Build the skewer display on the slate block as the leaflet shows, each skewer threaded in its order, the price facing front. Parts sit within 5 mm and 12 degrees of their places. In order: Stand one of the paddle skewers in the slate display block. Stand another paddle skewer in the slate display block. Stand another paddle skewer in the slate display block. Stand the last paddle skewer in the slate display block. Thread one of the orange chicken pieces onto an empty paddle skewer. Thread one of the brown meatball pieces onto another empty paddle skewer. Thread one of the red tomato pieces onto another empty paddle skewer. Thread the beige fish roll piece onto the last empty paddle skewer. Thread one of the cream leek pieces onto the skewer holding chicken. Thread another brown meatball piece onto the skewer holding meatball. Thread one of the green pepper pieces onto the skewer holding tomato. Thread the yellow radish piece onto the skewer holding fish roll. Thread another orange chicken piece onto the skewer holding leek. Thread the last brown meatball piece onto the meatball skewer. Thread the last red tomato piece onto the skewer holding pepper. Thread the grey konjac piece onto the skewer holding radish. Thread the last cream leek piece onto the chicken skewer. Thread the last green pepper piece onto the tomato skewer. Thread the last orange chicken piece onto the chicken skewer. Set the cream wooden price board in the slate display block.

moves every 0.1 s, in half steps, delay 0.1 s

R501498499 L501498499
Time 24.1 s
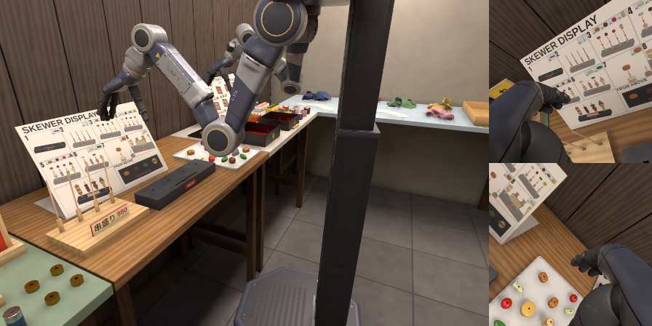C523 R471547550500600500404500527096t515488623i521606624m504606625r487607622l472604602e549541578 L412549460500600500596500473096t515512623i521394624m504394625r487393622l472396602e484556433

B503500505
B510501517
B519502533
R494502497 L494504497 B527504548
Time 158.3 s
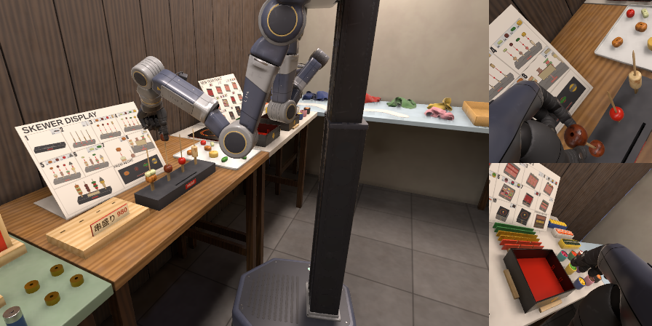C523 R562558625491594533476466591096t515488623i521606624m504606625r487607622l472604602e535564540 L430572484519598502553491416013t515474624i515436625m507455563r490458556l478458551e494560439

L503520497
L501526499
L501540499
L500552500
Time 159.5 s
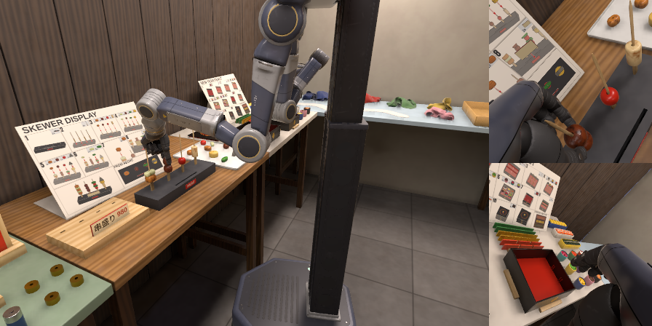C523 R562558625491594533476466591096t515488623i521606624m504606625r487607622l472604602e535564540 L430592484519598502553491416016t514475624i515434626m507455563r490458556l478458551e502562438

Lt500504500i500496500
Lt501506500i500492500m500501505r500500503l501502502
Lt501504500m500500506r500501504l500501503
Lm500500506r500501507l501502505
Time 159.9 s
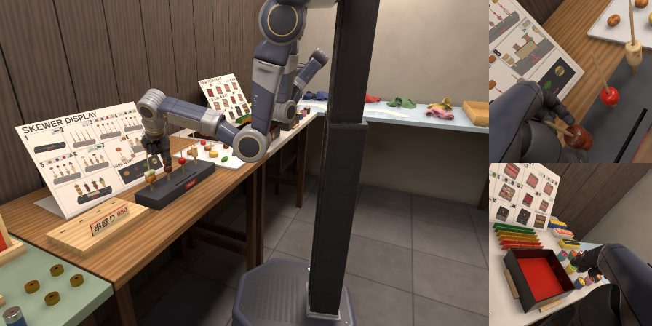C523 R562558625491594533476466591096t515488623i521606624m504606625r487607622l472604602e535564540 L430592484519598502553491416025t515481624i515427626m507456567r490459559l478460553e502562438

Lm500500506l500501503
L501494499r500500504
L500484497m500501503l500500502
L497470497r500500502
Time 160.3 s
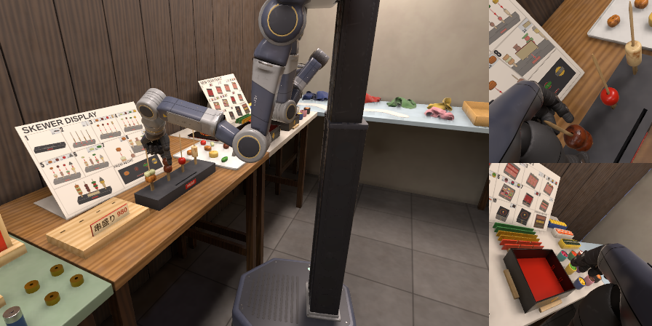C523 R562558625491594533476466591096t515488623i521606624m504606625r487607622l472604602e535564540 L430592484519598502553491416026t515481624i515425626m507456573r490459564l478461556e502562438

L497448497m500500501
L497428497l500500502
L499414496
L503410500t500499500i500502500l501500501
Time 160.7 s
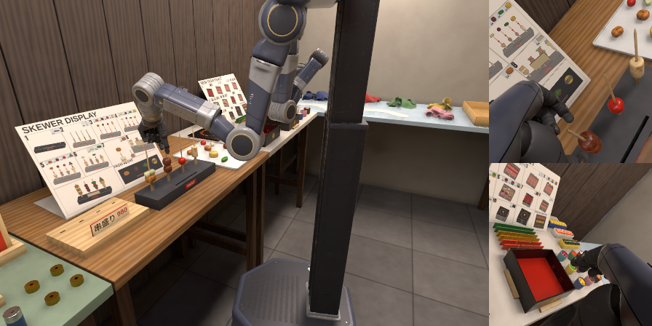C523 R562558625491594533476466591096t515488623i521606624m504606625r487607622l472604602e535564540 L429577483519598502554491416026t515481624i515425626m507456574r490459566l478461559e496560439

L514422511500494500500t500495499i500506499
L531440529499490501500t500496500i500504500
L553464549500486503500t500496500i500504500
L569484564501484504500t500502500i500500501
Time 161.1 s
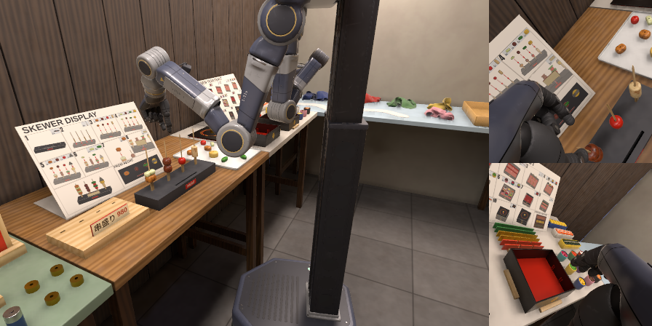C523 R562558625491594533476466591096t515488623i521606624m504606625r487607622l472604602e535564540 L434564488518598502558492419020t515478624i515429625m507456574r490459566l479461559e492559440

L576500571501484504500t500500501i500499500
L576510571500484503500i500499500
L573518571500486503500t500499500
L567524571500486503500
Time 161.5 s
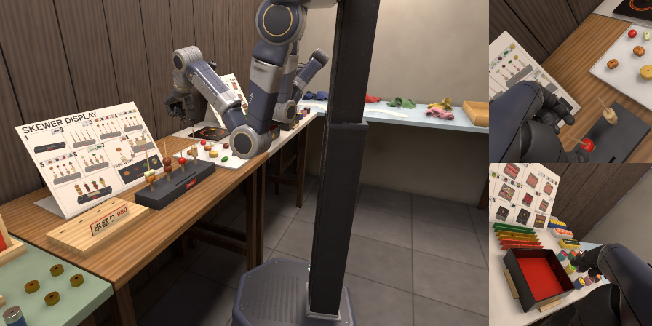C523 R562558625491594533476466591096t515488623i521606624m504606625r487607622l472604602e535564540 L451565505514599505569494428020t515477625i515429626m507456574r490459566l479461559e503562442

L563534573503486503500
L557544573503484503500
L550550574501484504500
L545558571501486504500
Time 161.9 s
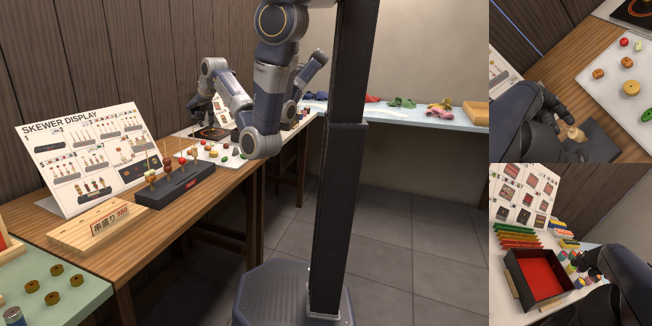C523 R562558625491594533476466591096t515488623i521606624m504606625r487607622l472604602e535564540 L464574522511599507577496436020t515477624i515429626m507456574r490459566l479461559e508563442

L539564568501486504500
L535570567501484504500
L530574563501484504500
L528578554501484504500
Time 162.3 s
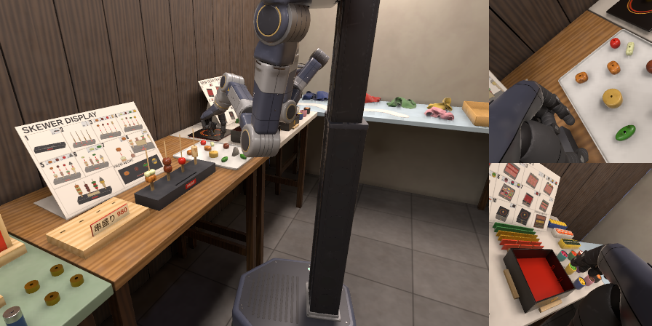C523 R562558625491594533476466591096t515488623i521606624m504606625r487607622l472604602e535564540 L471590537507599508584498445020t515477624i515429626m507456574r490459566l479461559e507563445

L521578538503486503500
L512572524501490501500
L506552509
L503530500
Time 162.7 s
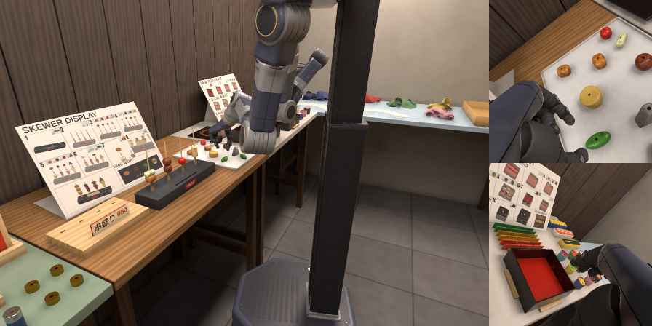C523 R562558625491594533476466591096t515488623i521606624m504606625r487607622l472604602e535564540 L474604544505600509587500451020t515477624i515429626m507456574r490459566l479461559e506562448

L500514497
hold
hold
hold
hold
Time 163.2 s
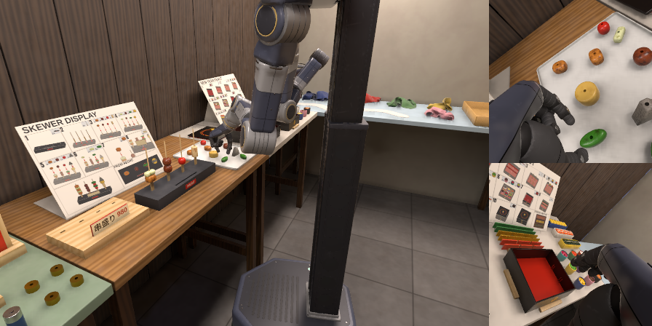C523 R562558625491594533476466591096t515488623i521606624m504606625r487607622l472604602e535564540 L474607544505599509587500451020t515477624i515429626m507456574r490459566l479461559e506562448

hold
L500498497
hold
L500498497
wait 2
L504510501
L507522507
L507532510
